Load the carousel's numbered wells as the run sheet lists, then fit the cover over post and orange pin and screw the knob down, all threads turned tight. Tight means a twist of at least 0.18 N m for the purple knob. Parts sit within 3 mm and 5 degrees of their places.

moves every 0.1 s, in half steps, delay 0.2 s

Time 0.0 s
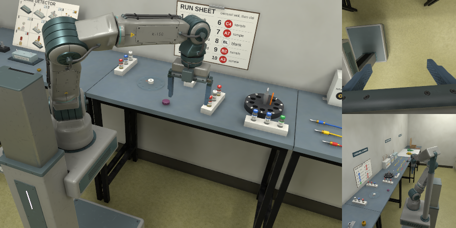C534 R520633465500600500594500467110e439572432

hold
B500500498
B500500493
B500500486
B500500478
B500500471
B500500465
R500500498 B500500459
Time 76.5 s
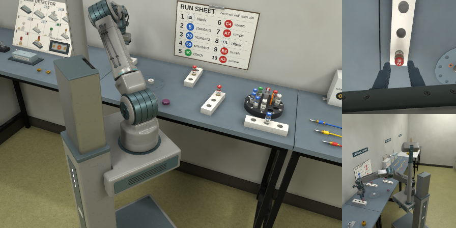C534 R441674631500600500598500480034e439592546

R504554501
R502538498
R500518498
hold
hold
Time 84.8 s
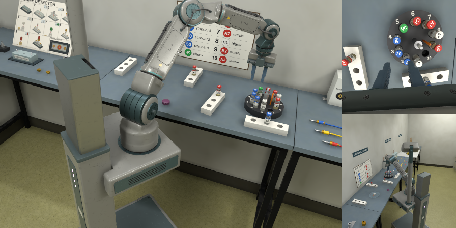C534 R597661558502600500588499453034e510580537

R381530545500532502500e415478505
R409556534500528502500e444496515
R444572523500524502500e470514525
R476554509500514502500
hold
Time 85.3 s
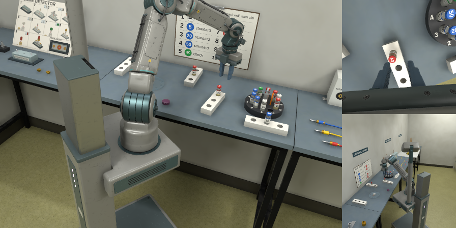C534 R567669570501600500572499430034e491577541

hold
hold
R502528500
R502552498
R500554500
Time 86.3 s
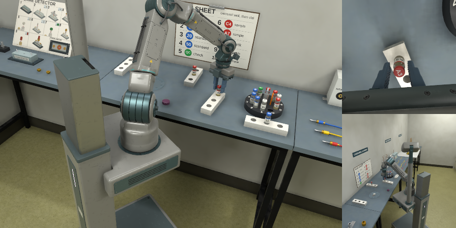C534 R566685570500600499569499427034e494581545

R502500500500500500466
hold
R500500500
hold
R500494500
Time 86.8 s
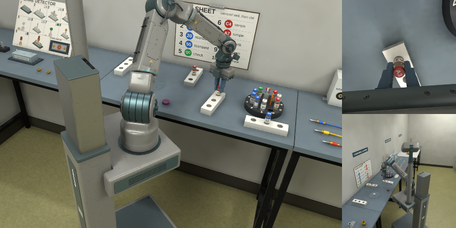C534 R566685570500600499569499427021e494581545

R500462500
R502426498e480476478
R509400494500504500500
R523392486500508500500
R553404472500512500500
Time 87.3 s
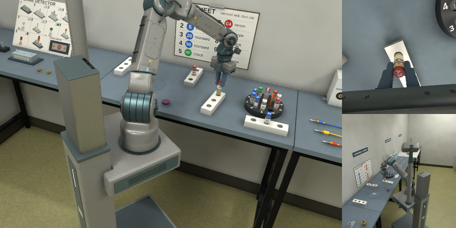C534 R567671570500600500568500427021e491577541

R582428458500512500500
R602458449500512500500e564518505
R609478445500512500500e576530509
R610492443500514500500
R610498443500514500500
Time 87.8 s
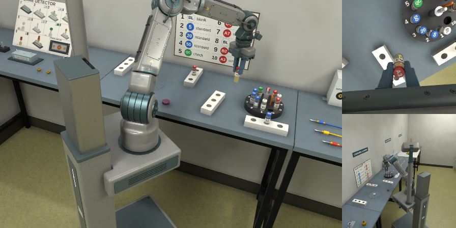C534 R588654559500600500560500420021e504578538

R612502443500512498500
R610504443500512498500
R596510448500512500500
R578512459500510500500e570546486
R543508478
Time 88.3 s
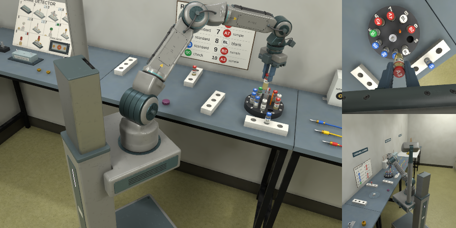C534 R616655544500600499550499413021e529590535

R514502493
hold
hold
hold
hold
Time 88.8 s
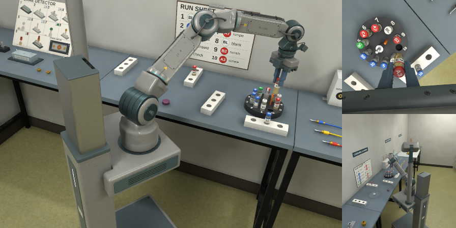C534 R622656541500600499548499412021e534593534

R500540500
R500580500
R500596500
R500584500
R500570500e507526516
R500558500e505524515
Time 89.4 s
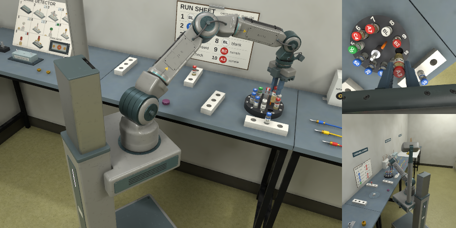C534 R622671541500600499548499412021e535597537

R500544500
R500530500
R500518500
hold
hold
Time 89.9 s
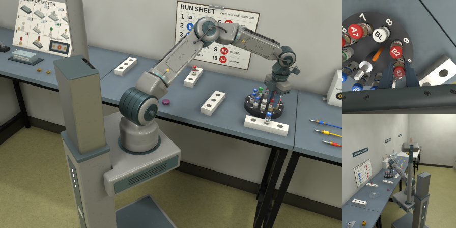C534 R622684541500600499548499412021e537602539

R500500500500500500513
hold
hold
hold
R500476498
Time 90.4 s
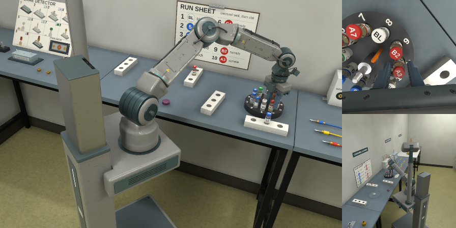C534 R622684541501600499548499412034e536602539

R500436498
R487404505500504500500
R462394517500512500500e453452499
R430412533500518500500e426446513
R399444547500524500500e404444521
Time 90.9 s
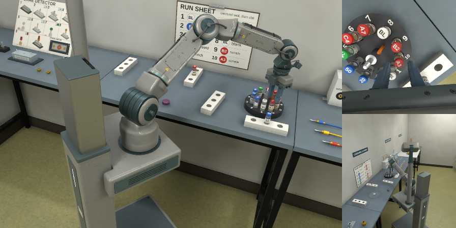C534 R620670542501600499546499411034e531594537

R379474555500526502500e389446522
R372490557500526502500e388454518
R372498557500526502500e389462512
R374500556500526500500e392468507
R374500556500526500500e394474501
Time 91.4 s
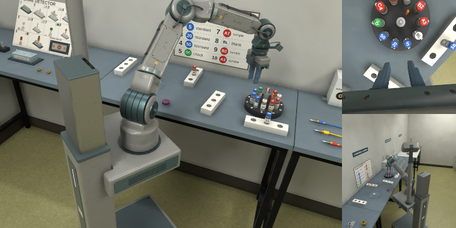C534 R591659555501600500525500403034e503581542

R372500557500526502500e399478496
R372500557500524502500e402484492
R374500558500524500500e404488491
R372500557500526500500e406494489
R372500557500526502500e409500487
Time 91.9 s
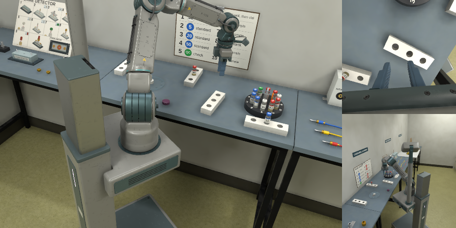C534 R558659570501600500502500400034e475575540

R374500556500526502500e413506486
R374500558500526502500e415510487
R372502557500526500500e417516489
R372504557500526500500e418520489
R374510556500526500500e424528493
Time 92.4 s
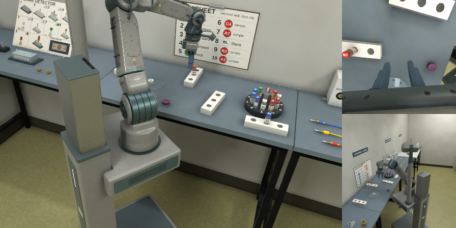C534 R524659585501600500478500402034e452577536

R377524554500526502500e427536497
R385548552500526502500e433544507
R399574545500526500500e440552516
R426592534500524500500e450554523
R457600520502520500500e468552528
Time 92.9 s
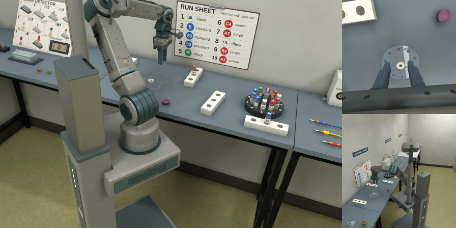C534 R492667600501600500455500411034e433588537

R482580509502514502500e483538523
R496538501502508500500
hold
R500498498500500500500
hold
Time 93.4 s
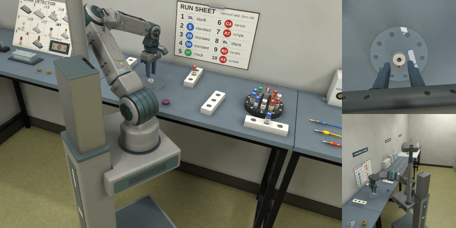C534 R483685604501600500443501418034e428596541

hold
R500526498500500500514
R500550498
R502552500
R502534500
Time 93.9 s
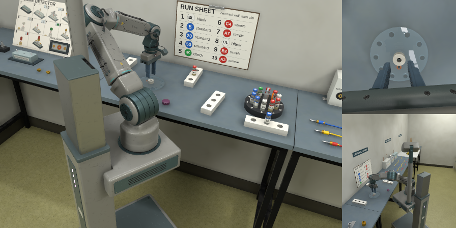C534 R483688603501600500443501418048e428598543

R500516498
hold
R500500500
R500500500
R500500500500500500460
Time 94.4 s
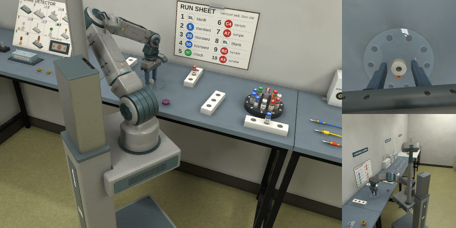C534 R484695603501600500443501418048e428600545

R500500500500500500460
R500500500500500500460
R500500500500500500490
R500494500500498500490
R500460500500488500490e503482486
R504424499502474500500e510460473
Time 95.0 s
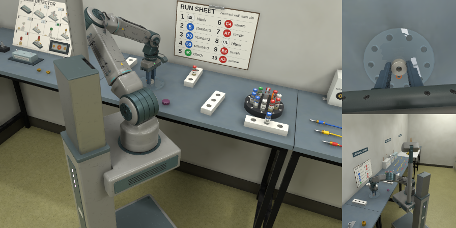C534 R483694603501600500444501417029e428600545

R516398493502454500500e523442466
R531394488500438500500
R553404482500432500500
R572420476500430500500
R588442469500430500500
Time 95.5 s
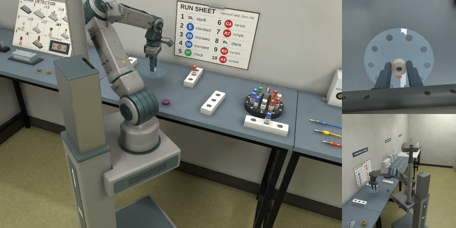C534 R489671601501600501485501401029e436585536

R599462465498430500500e575460491
R606480462500430500500e576470499
R608492463500428500500
R608496461500428500500
R608498463500430500500
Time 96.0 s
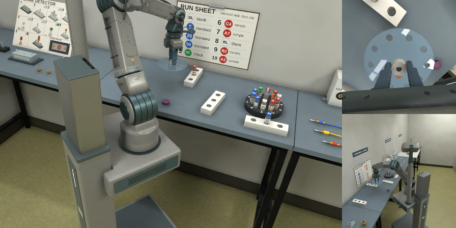C534 R515662592500600501548501412029e456574534

R608498463500430500500
R608498463500430498500e573496505
R608498461500428498500e570502506
R606500460500428500500
R608500463500430500500
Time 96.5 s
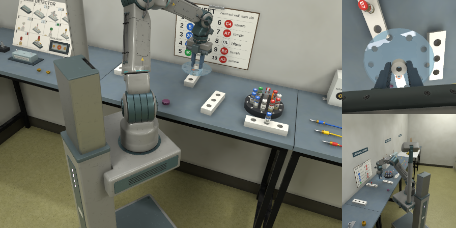C534 R544662582500600500591500459029e477571535

R608498461500430498500
R608498461500428498500
R608498461500428498500e577518503
R608500463500430500500e577522503
R606500462500430500500e580524496
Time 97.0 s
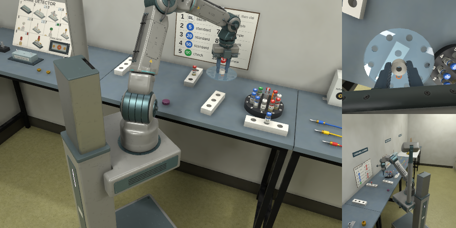C534 R573662572500600499597500523029e498574535

R608500461500428498500e582528490
R608500461502428498500e582532488
R608500463502430498500
R606502462500430498500
R599508465500434498500
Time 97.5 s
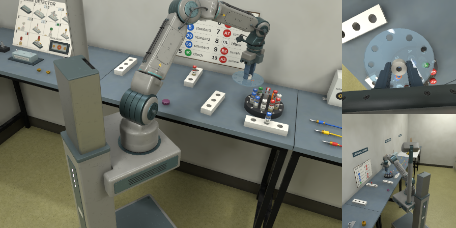C534 R601662562500600499564500577029e520582533

R584510470500442498500
R551508482500466498500
R518502493500488500500
R498498500500498500500
hold
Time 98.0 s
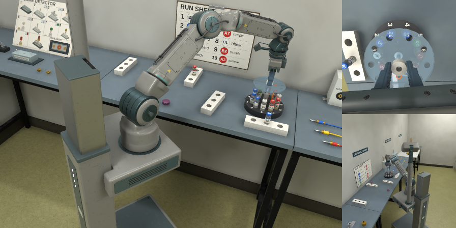C534 R619664556501600500528500596029e535591529

hold
R500512500
R500526500
R500532498500500502500
R500530498
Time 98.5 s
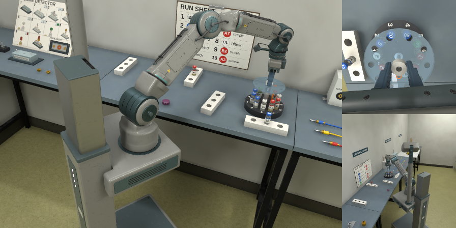C534 R618667556501600499528500596029e535591529

R500528500
R498528502
R498524500
R500520500
R500512500
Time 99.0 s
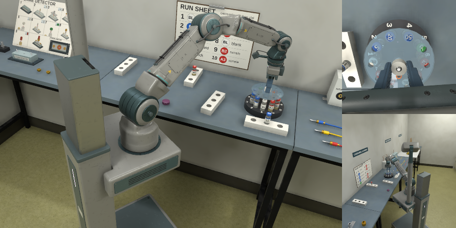C534 R618674556500600499528501596029e537593530

hold
hold
R500500500500500500525
hold
hold
hold
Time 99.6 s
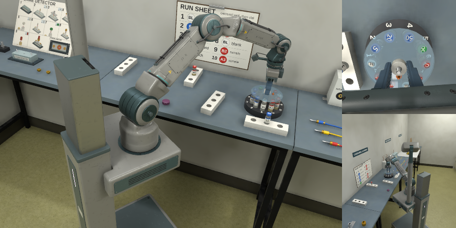C534 R618675556500600499528501596050e537594530

R496480499e491492504
R488446500e480478498
R455436501e455452493
R410456500e420428490
R375478501500498500500e401418486
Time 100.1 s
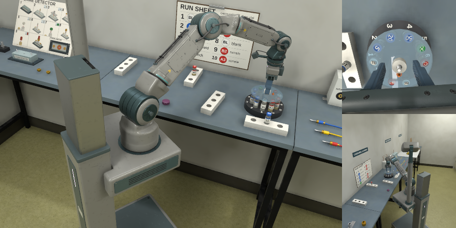C534 R616669556500600500528500596054e532589530

R365490501
R365496499
R365500499
R365500501
R365500501500498502500
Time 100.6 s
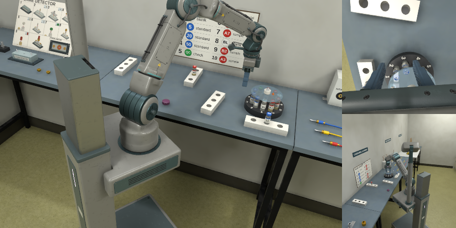C534 R584664556501600500527500596054e507569522

R367500501e425462446
R367500501498498500500
R365500501
R365500499500498502500
R367506499
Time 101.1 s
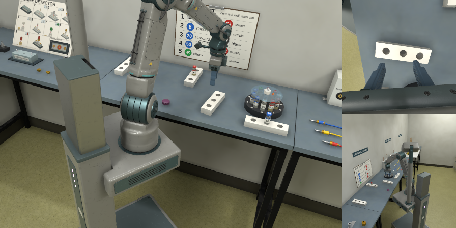C534 R548664556501600499526500597054e488559506

R369518502
R375538501
R387560501500498500500
R412578500
R445590501
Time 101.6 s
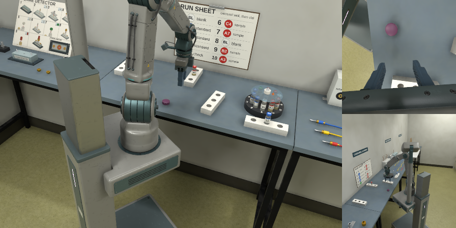C534 R513670556500600500525500597054e482556496

R475572501
R494536501
hold
hold
R500500500
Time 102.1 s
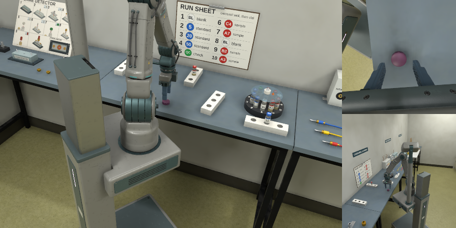C534 R503686556501600500525500597054e481558506

R500514500
R498540498
R500552498e499516555
R500542500e499516547
R500524500
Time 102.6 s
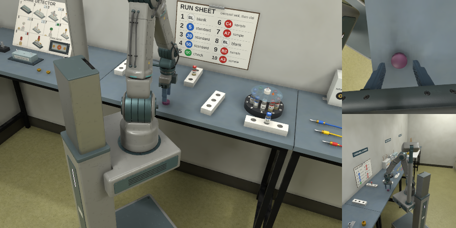C534 R503692556500600499525500597054e481560513

R500510498
hold
hold
R500500500500500500460
R500500500500500500460
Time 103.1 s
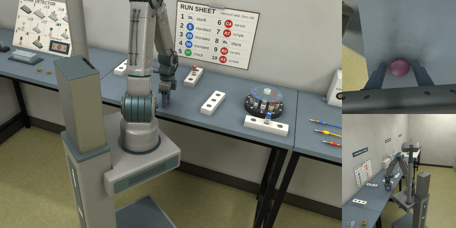C534 R503696556501600500524500597054e481562516

R500500500500500500461
hold
R500492500
R502458500500498500500
R506418499
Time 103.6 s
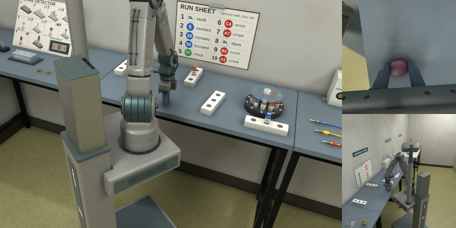C534 R503696556501600499524500597035e481561516

R523390499500496500500
R547384499500494500500
R580398500498494500500
R604422499498494500500
R625454499498494500500
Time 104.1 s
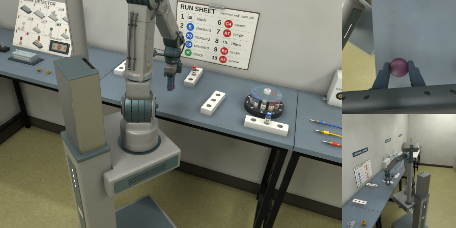C534 R512670556500600500520500598035e482556494

R635478501500494500500
R637492499500494500500
R637498499500494500500e539524577
R637502499500494500500
R636502501500494498500
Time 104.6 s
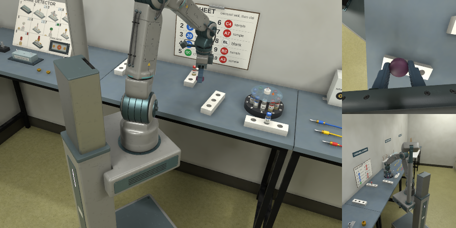C534 R547663556499600499515501599035e489559507

R637500499500494498500
R637500499500492498500
R637502499502492500500
R637502499502494500500e589560543
R637502499500494498500
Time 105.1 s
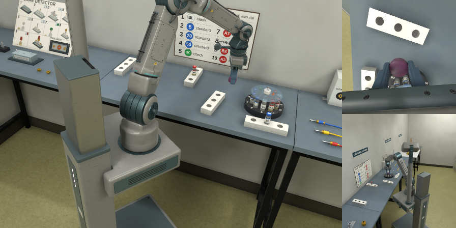C534 R587664556499600499508501600035e509571523

R633504501500494498500
R619508498
R598510498502496498500
R557508501
hold
